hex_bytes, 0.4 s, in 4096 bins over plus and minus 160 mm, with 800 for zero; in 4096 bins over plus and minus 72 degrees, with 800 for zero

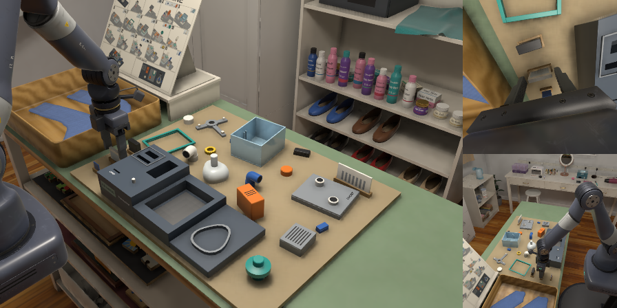R -317 658 1014, 0 100 0, 71 0 -70, 60. Base. Camera 716, -1 56 83, 100 2 0

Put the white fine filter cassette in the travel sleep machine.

8038037FC8068027FF8B4800800800
